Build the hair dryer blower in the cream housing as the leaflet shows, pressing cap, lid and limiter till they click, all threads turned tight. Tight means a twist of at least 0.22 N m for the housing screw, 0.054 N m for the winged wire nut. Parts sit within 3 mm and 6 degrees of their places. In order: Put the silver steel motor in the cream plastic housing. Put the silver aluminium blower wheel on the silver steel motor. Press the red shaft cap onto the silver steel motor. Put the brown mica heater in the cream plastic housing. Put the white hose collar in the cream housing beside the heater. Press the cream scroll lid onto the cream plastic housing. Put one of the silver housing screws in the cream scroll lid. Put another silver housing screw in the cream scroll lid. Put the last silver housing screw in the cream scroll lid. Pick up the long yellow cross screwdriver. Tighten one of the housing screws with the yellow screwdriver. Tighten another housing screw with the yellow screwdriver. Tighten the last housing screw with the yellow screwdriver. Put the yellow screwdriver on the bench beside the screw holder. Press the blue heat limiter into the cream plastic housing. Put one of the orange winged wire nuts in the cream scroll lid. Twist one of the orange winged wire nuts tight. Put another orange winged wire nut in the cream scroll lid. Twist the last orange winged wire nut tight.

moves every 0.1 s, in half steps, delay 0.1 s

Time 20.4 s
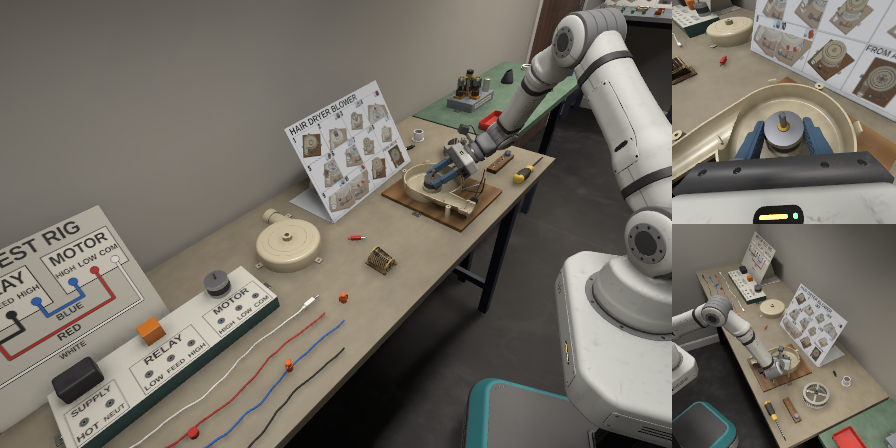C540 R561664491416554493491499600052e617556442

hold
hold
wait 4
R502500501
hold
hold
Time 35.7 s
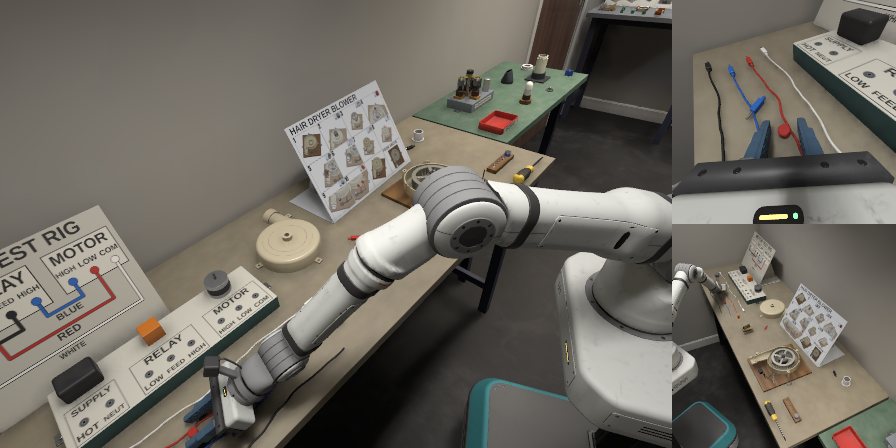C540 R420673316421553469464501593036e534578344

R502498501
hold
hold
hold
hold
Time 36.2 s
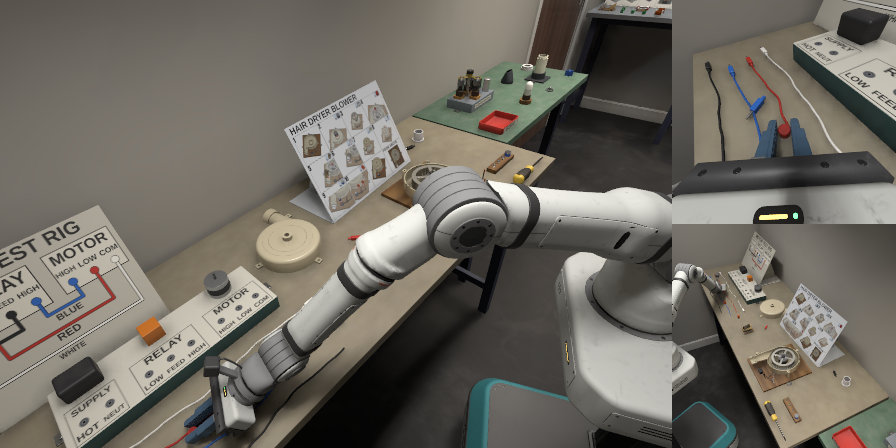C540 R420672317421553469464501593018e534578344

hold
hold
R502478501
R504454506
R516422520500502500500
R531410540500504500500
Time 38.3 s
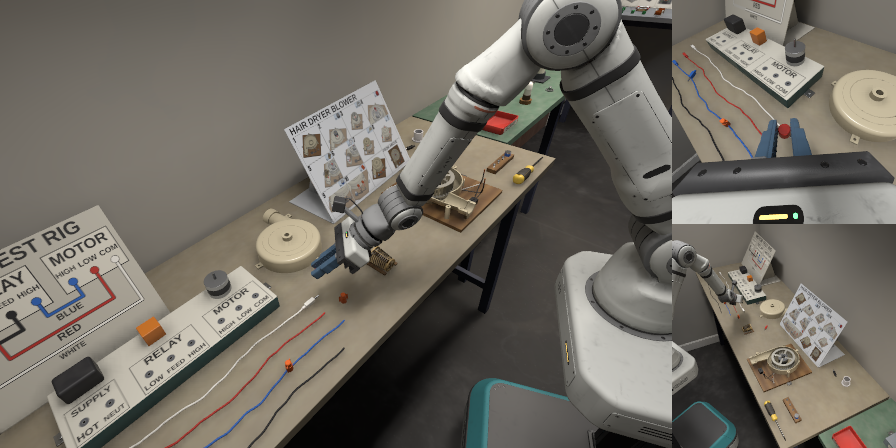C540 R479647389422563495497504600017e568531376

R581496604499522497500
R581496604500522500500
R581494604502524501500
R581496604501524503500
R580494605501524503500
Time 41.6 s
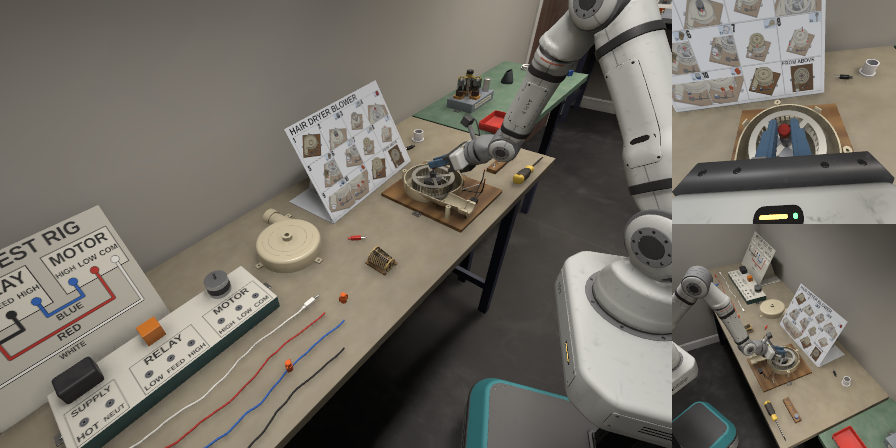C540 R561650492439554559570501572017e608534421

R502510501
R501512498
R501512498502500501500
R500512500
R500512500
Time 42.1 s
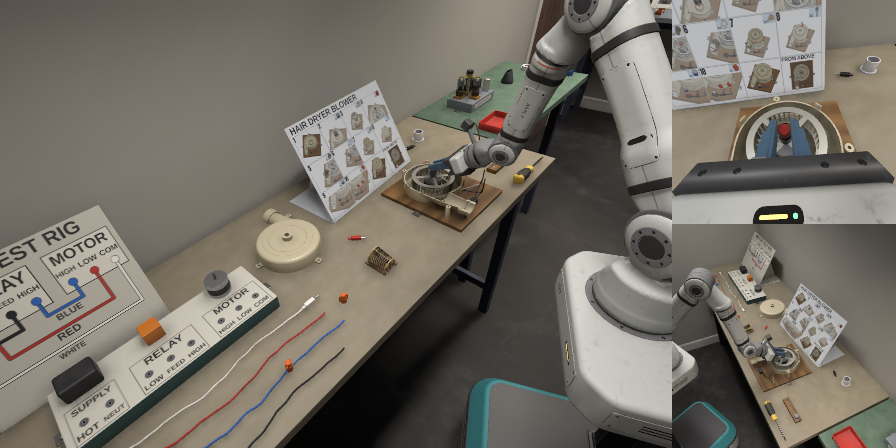C540 R561653492439553559570501572017e608536423

R500510500
R501512498
R501516498498500499500
hold
R499500502500500500500
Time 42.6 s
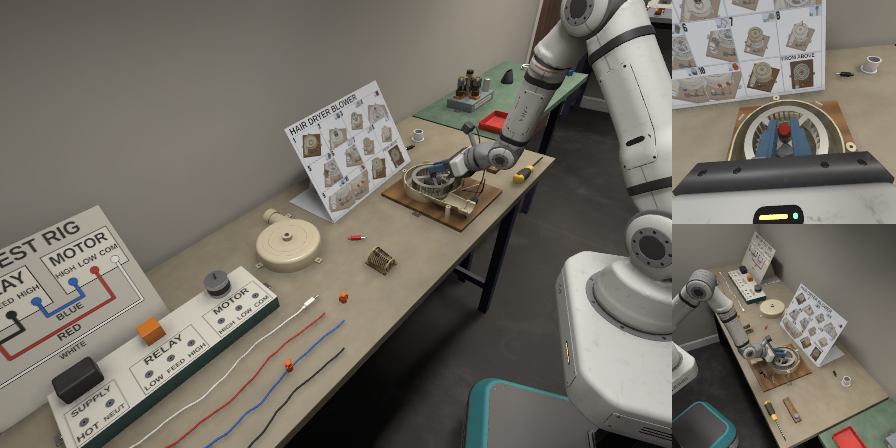C540 R561654492438551560570501572017e608537425

R500502500498500499500
hold
hold
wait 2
R500502500499500497510
hold
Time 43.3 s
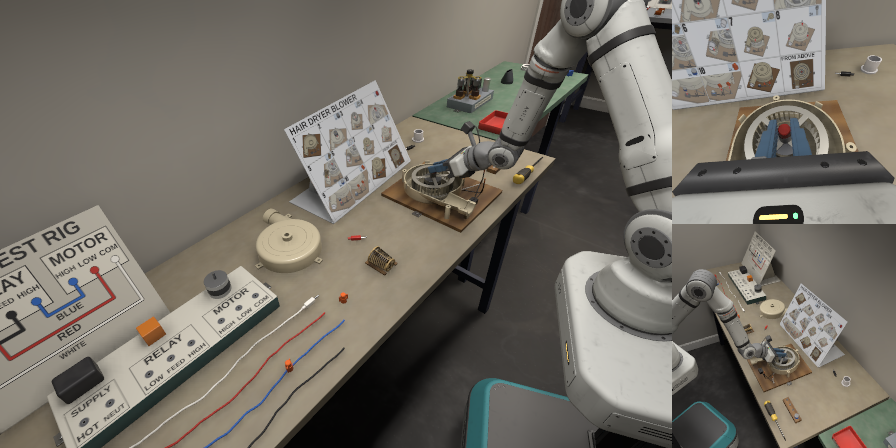C540 R561654492438552559570501572017e608537424

R502502501498500499500
hold
hold
hold
R503476491
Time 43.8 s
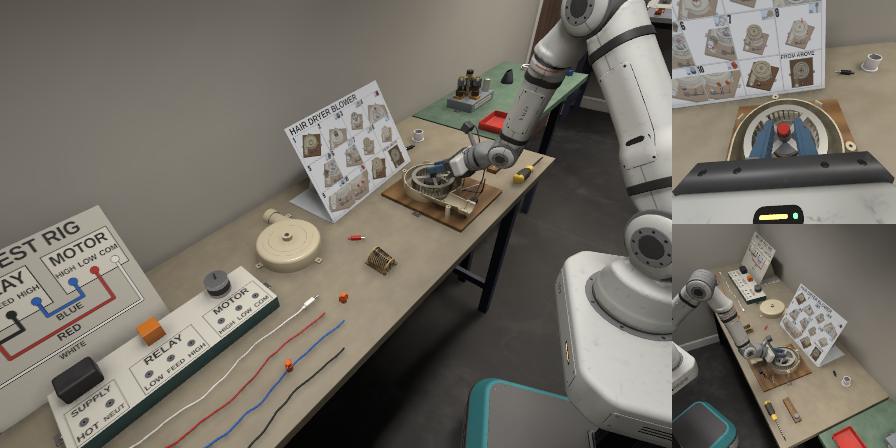C540 R562654492439553559570501572027e608537424

R502454475500498500500
R485450444501484498500
R461466417501468496540
R446484410504454495540
R444496411504446493540
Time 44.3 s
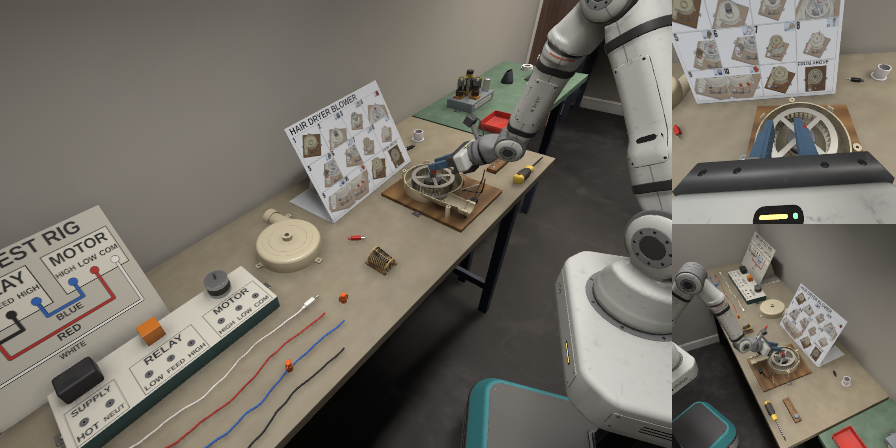C540 R558646482433553552562500579029e609529416

R447504414504442493500
R447508414504440495500
R445512414504438495500
R447514414504438495500
R449514415504438493500
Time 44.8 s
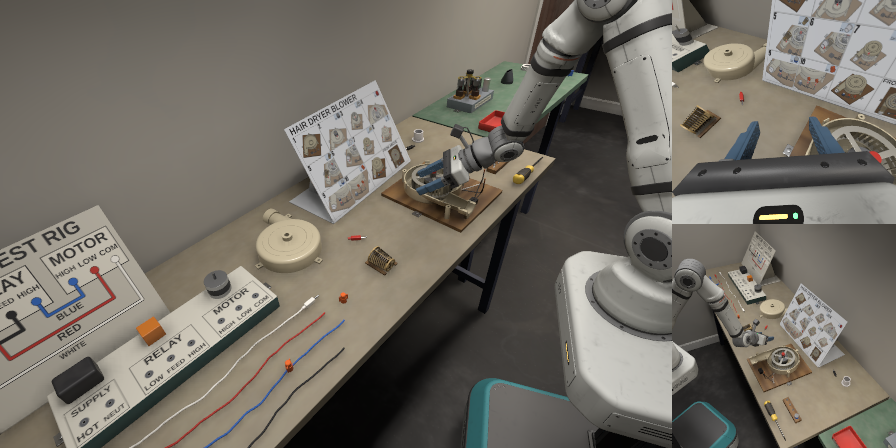C540 R544646460419556517516494599069e606529414

R451512416504440493500
R452514416504440493500
R452516416503440492500
R454518417502440494500
R456518419504442495500
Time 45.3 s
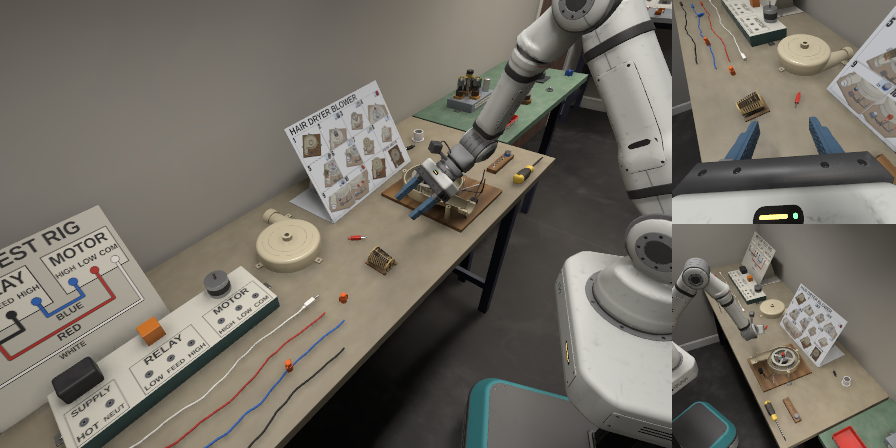C540 R531650438425561476463490592069e597532414

R457524422504448495500
R457528428504456495500
R464532443501472496500
R475530462501488498500
R487520481500496500500
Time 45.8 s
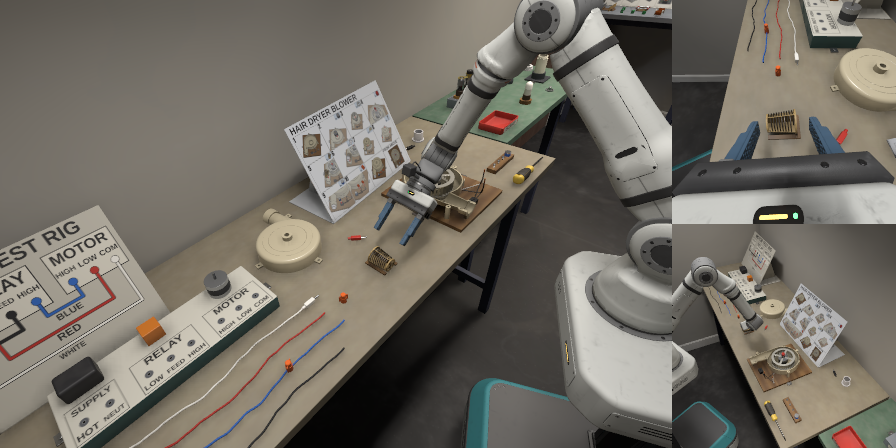C540 R519657419444566450428491569069e583538412

hold
hold
hold
R497510497500502500500
R494522492500504500500
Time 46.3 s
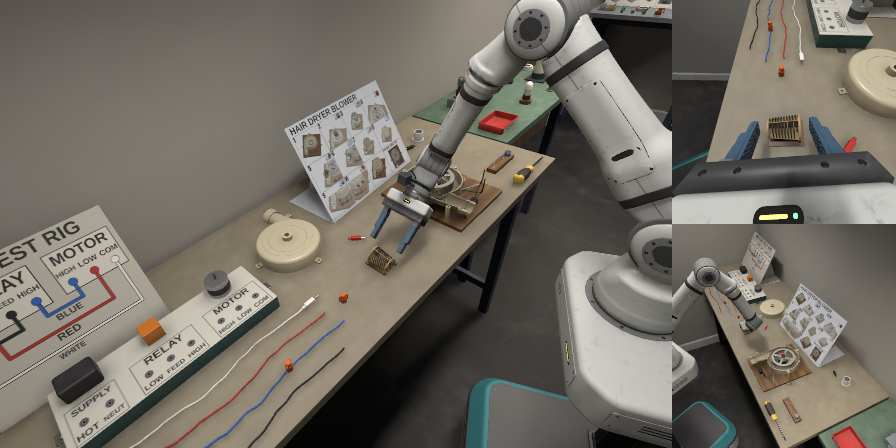C540 R518660417445566449427490567069e580540412

R491534489500504500500
R487540487500506500500
R487538489
R488530492
R491522495
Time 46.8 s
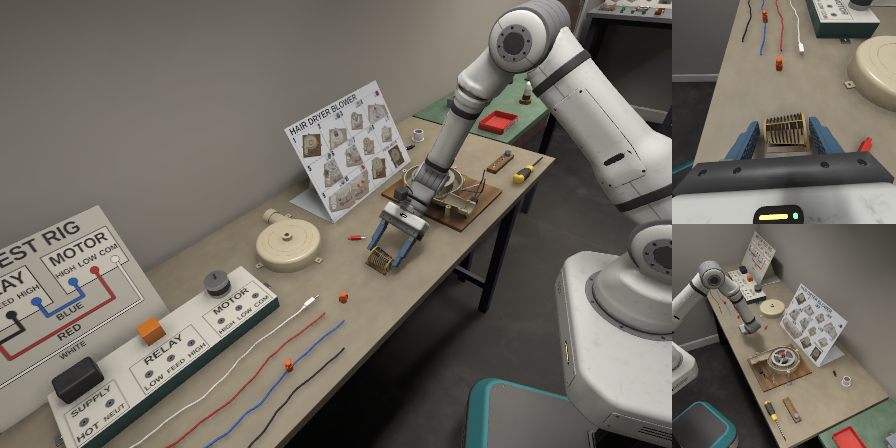C540 R515669414443566451429491570069e576545414

R495516496
hold
hold
hold
R500500500500500500493
hold
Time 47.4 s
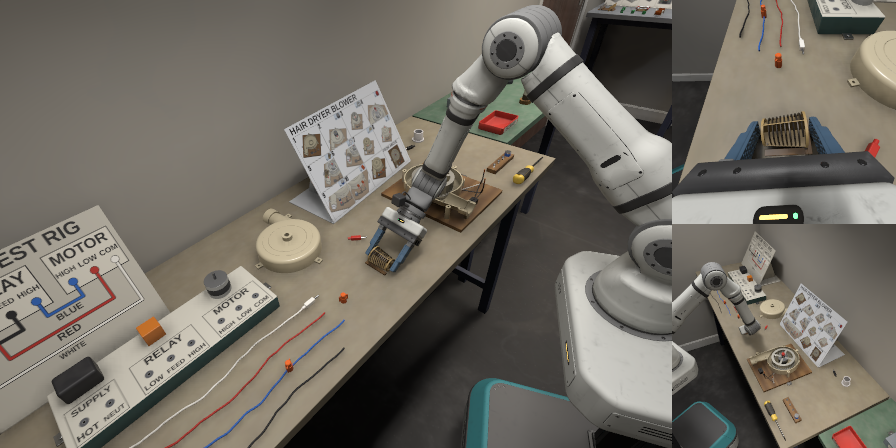C540 R514671413443566451429491570069e573548415

hold
hold
R500498500500500500493
hold
R500500500500500500493
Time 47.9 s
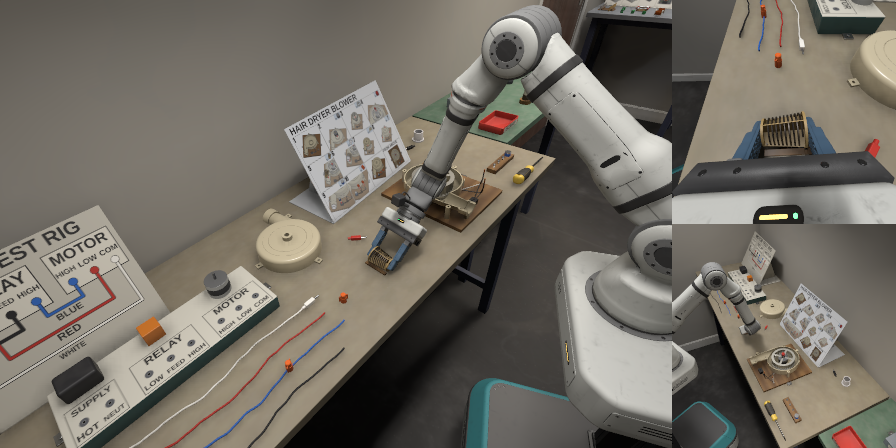C540 R514671413443566451429491570055e573548415

hold
hold
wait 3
R502482501
R505462504
R520440515
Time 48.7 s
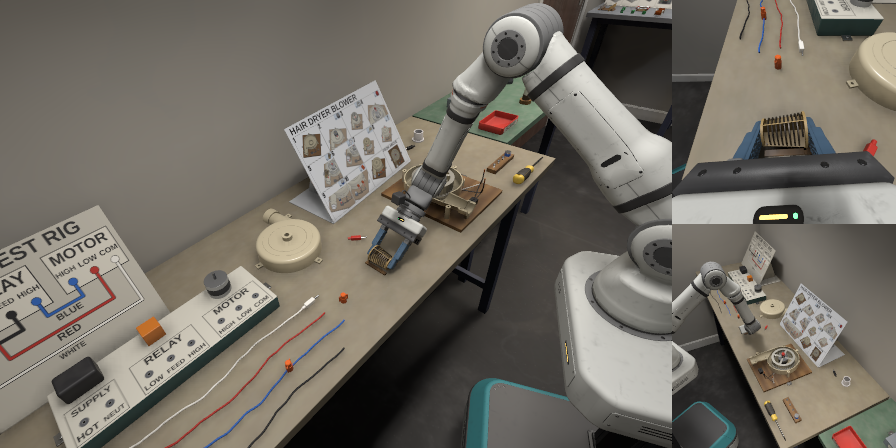C540 R514669414443566451429491570055e574547414

R536430531498500499500
R553434548
R567448559497500497500
R576466564497500497500
R579476567497500497500
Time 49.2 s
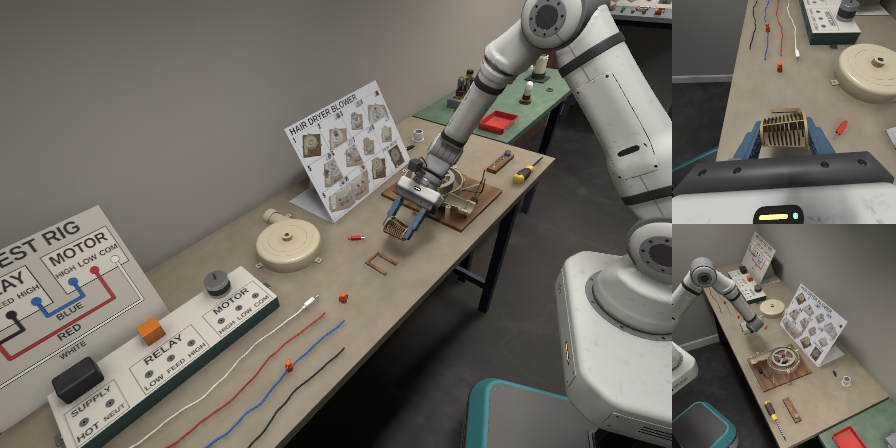C540 R527654424443566450429493570055e587537413

R580484569497500497500
R582488570495500496500
R582492570497500497500
R580494569498500495500
R580496569498500495500
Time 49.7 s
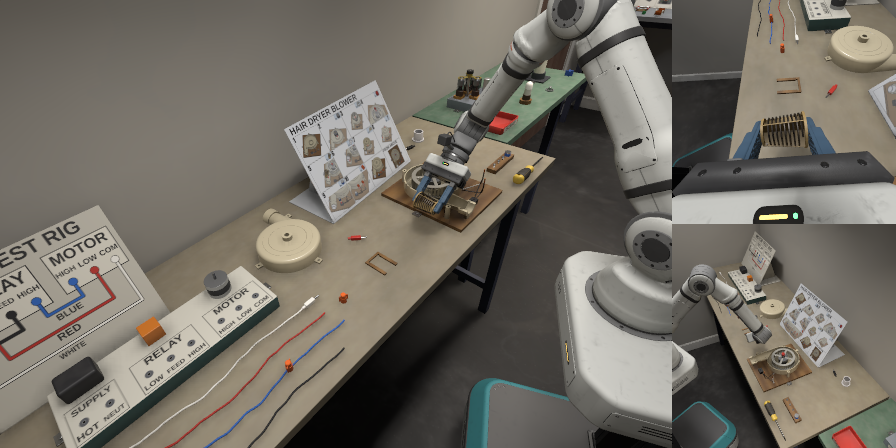C540 R548650442445566449430496571055e600536421

R580500569497500497500
R575508566497500497500
R567516557
R546528539
R526532524
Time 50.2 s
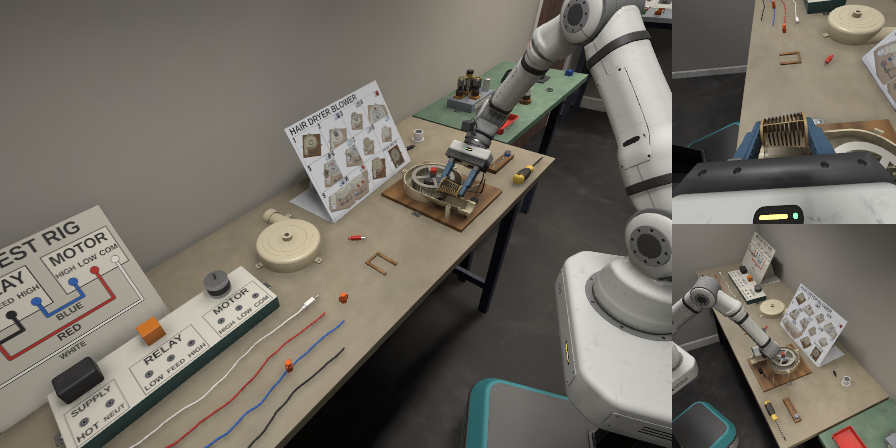C540 R567652459446566447430500571055e611542430

R509524510
hold
hold
hold
hold
hold
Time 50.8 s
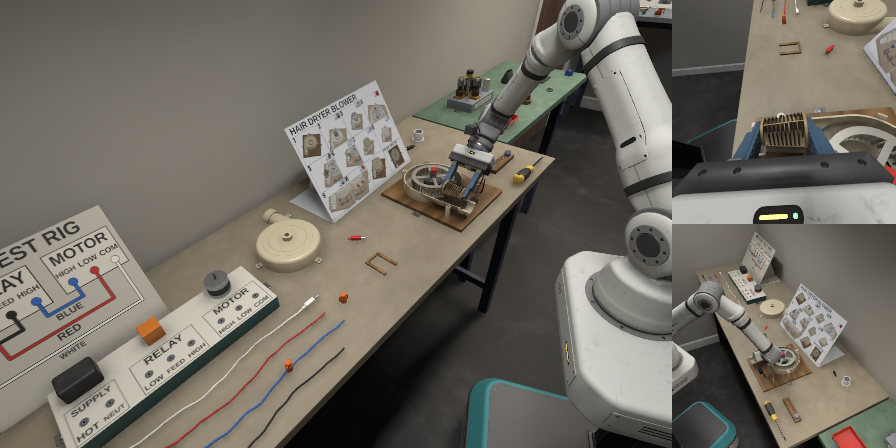C540 R569656460447566447430500571055e613545434

R500502500497500503500
R498506499494500504500
R498510499494500506500
R500512500494500506500
R500510500493502508500
R500510500494502506500
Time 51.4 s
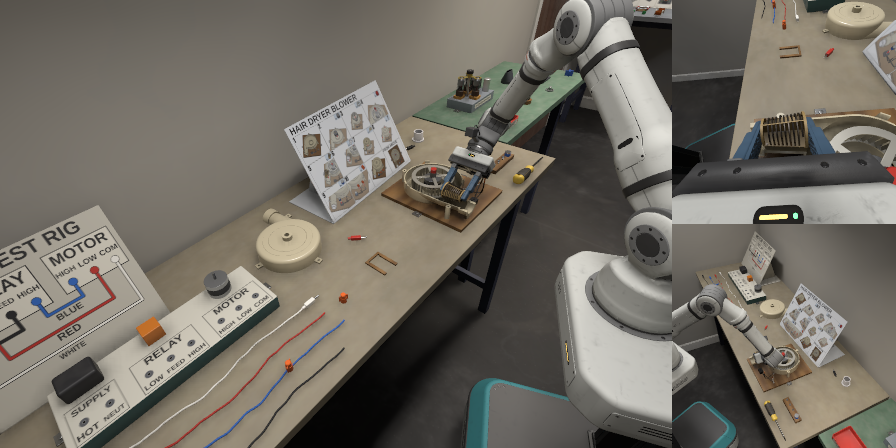C540 R569658460444562444429500571055e613549436

R500510500497500503500
R500510500
R499512497
R499512497
R500512500
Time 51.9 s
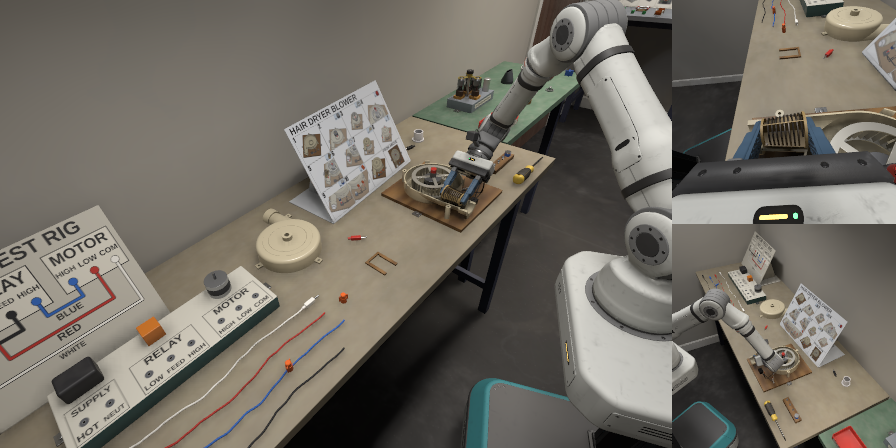C540 R569661460442558443430500571055e613552439

R500512500
R500512500
R500510500
hold
R500500500
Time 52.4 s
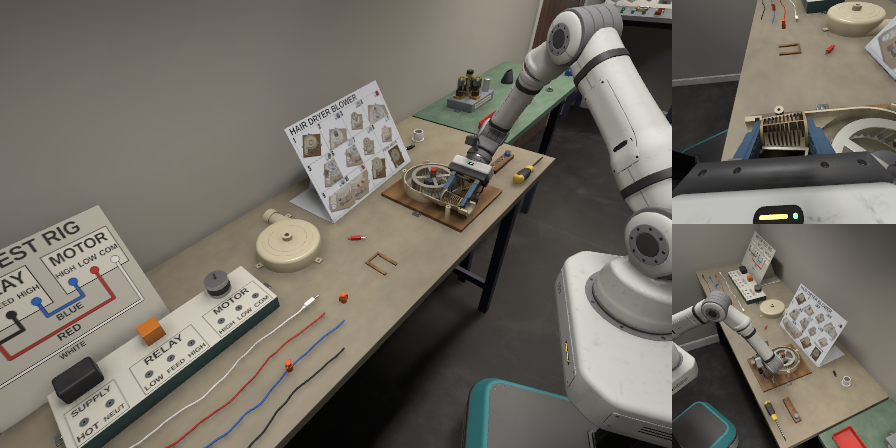C540 R569664460442558443430500571055e613554440

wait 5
R500500500500500500510
R500500500500500500508
hold
hold
hold
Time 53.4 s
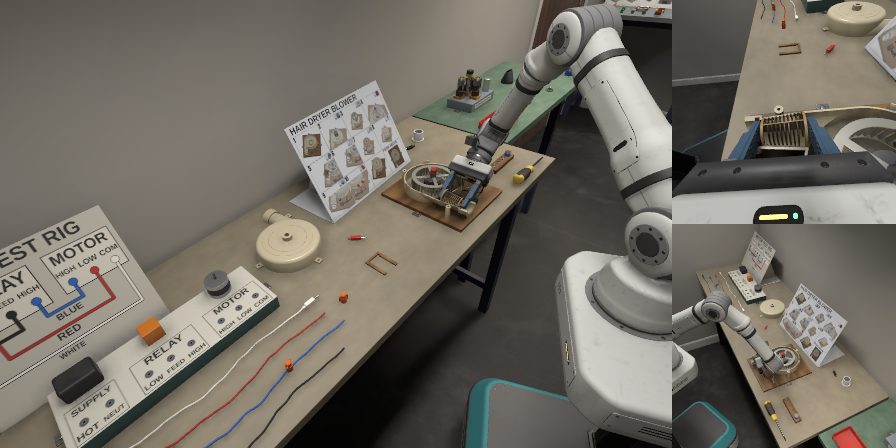C540 R569664460442558443430500571063e613554440

hold
R502472501
R502446507
R501436540500508500500
R501446578499518502493
R499462609501536504500
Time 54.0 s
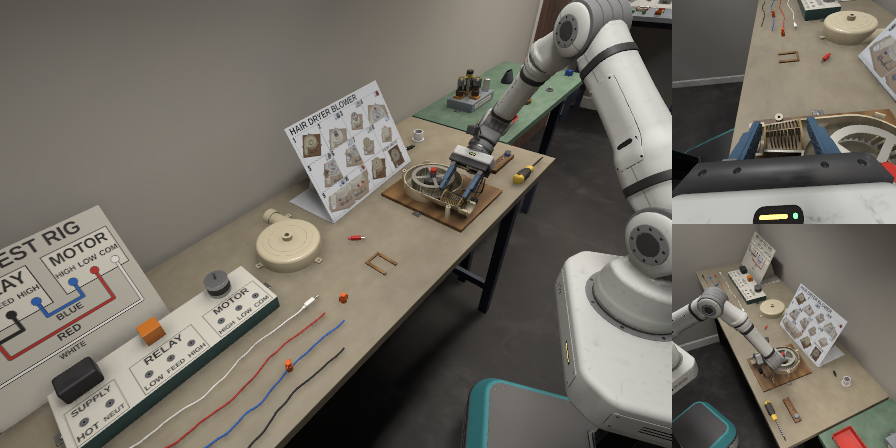C540 R569655463441558444431500573063e614550437

R497478620500550506500
R497488621501558509500
R496494623501562509497
R497496626501564509500
R500496625501564509500
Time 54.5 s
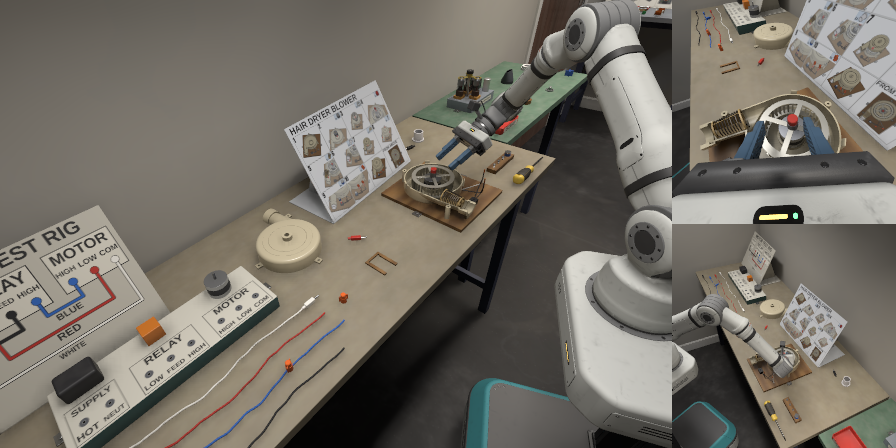C540 R569649493420555474467497594053e621553441

R502500625501562509500
R504502626501562509500
R504504626501564509500
R506508625500564506500
R508512625500564506500
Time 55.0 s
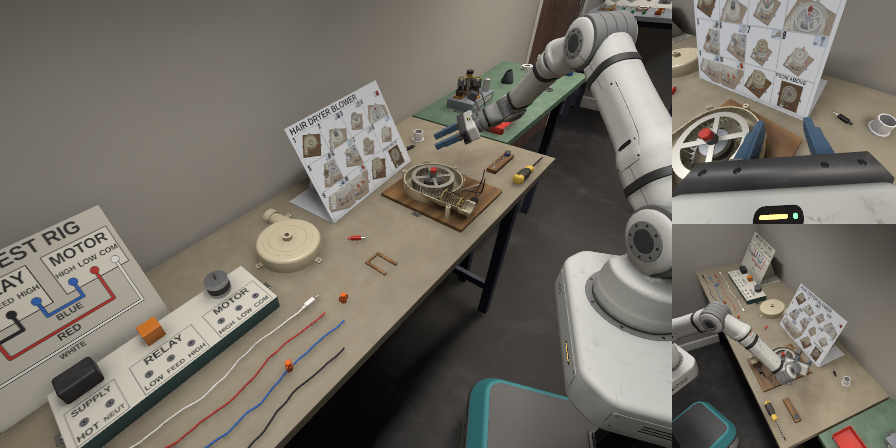C540 R569649526415548521522496598053e623559444

R509518623502562507500
R510528620502562507500
R509538615502562507500
R504546607502554507500
R498548594501540504500
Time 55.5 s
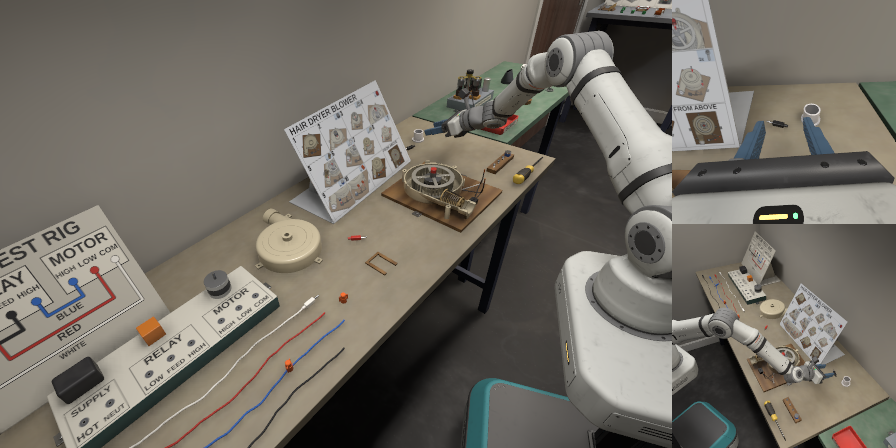C540 R572654557435543563569499572053e618569449

R491544571499524502500
R488534549500512500500
R492520525
hold
hold
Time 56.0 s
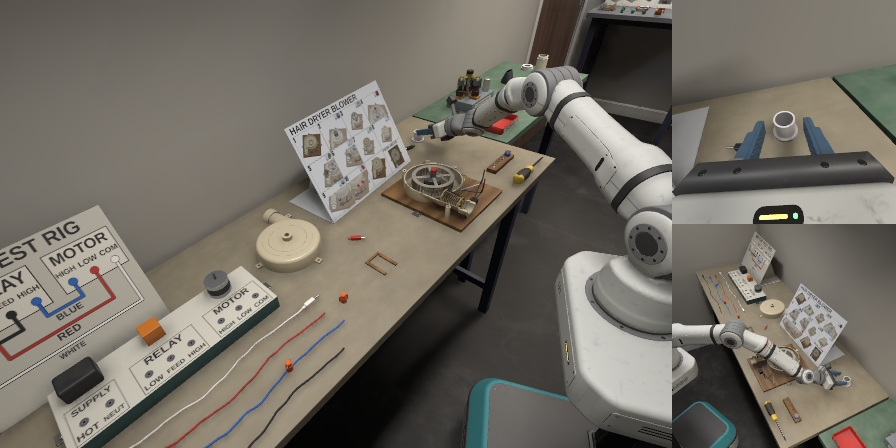C540 R570663574447541574582501558053e613586454

R498500499
R497502503
R489512515
R480518527
R478522528
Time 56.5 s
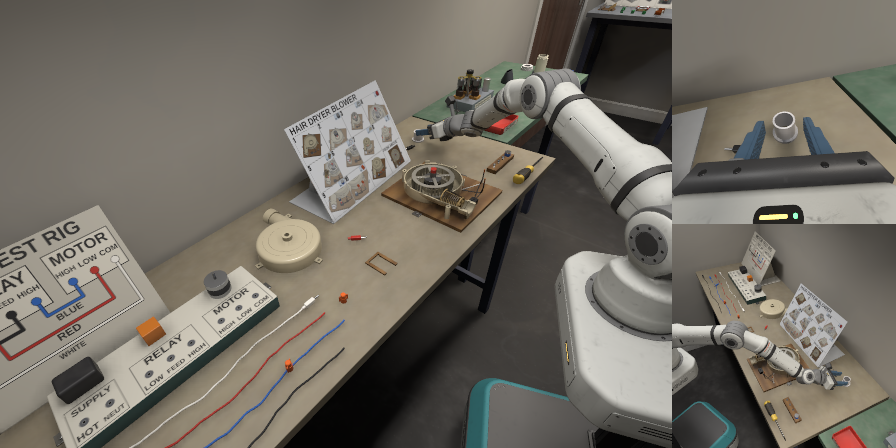C540 R569664575447541574582501557053e612589455

R485514520
R494506511
hold
hold
R500500500500500500460
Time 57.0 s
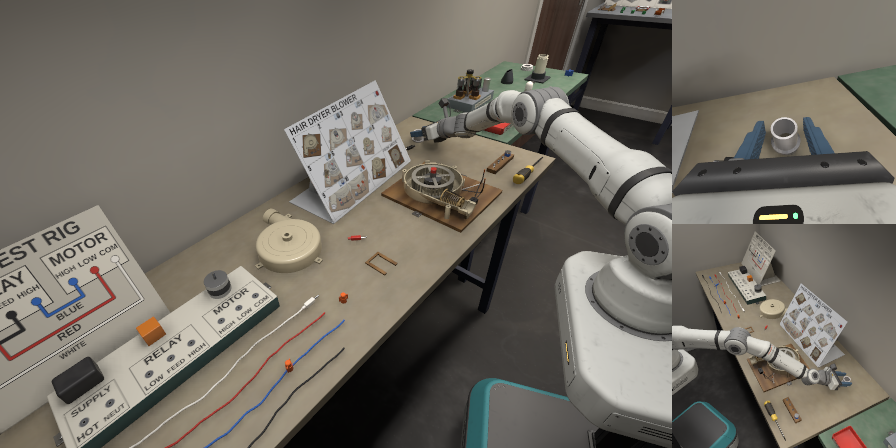C540 R566667580447541574582501557053e611598456

R500500500500500500460
R500500500500500500460
R501500498500500500460
R501500498500500500460
R500500500
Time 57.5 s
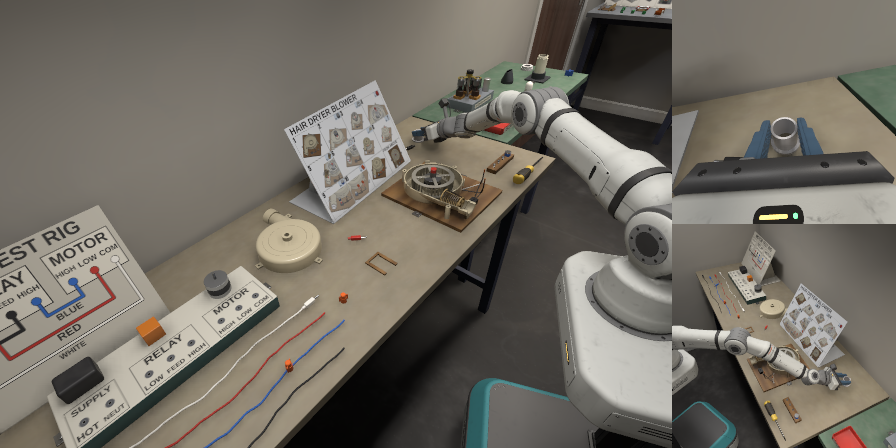C540 R566667579447541574582501557035e611598456

hold
hold
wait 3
R501480498
R501458492
R505428474503496491500
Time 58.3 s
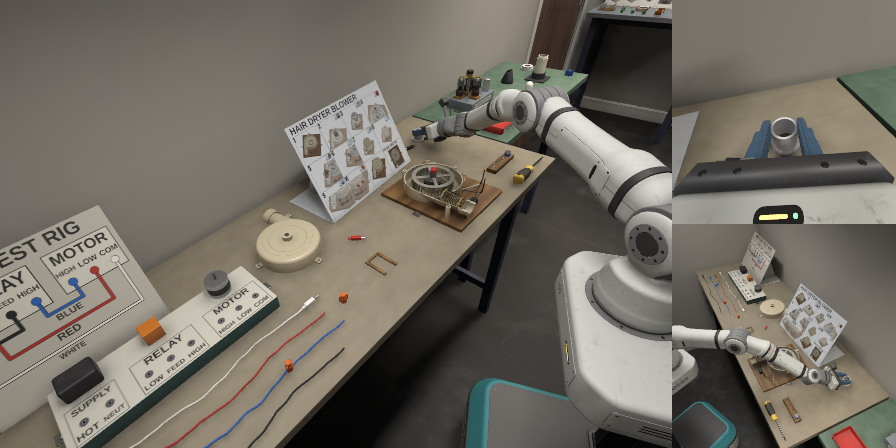C540 R566665579447541574582501557035e611597456

R506416451505490479500
R509424429510480463500
R511446417514472452500
R512466415518468447500
R510478415518466447500
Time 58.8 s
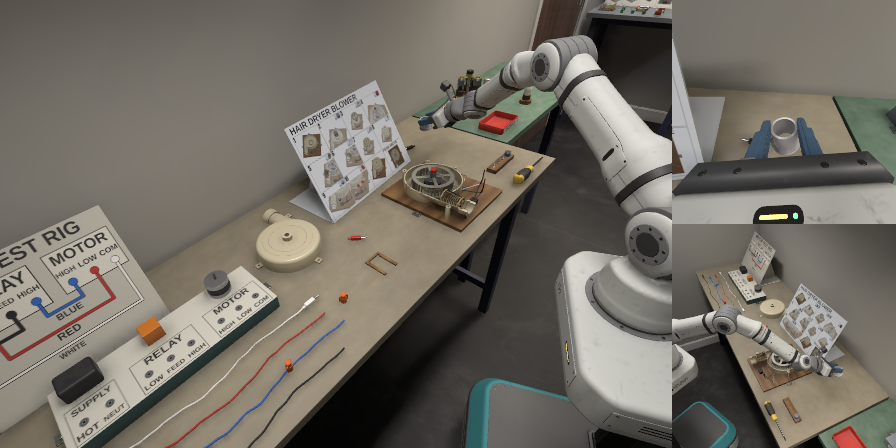C540 R568648564449549571569474568035e612569448

R508486414520464448500
R509490417520462448500
R511492417519462450500
R511494417519460451500
R510496415519458451500
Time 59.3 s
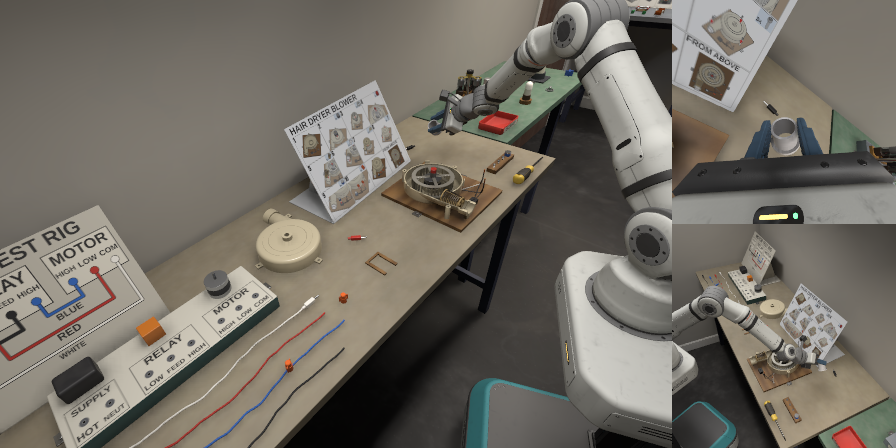C540 R571644543453560565525438575035e612550437

R510498415519456451500
R511498417518456453500
R511500417518456453500
R509502417517454455500
R509502417517452455500
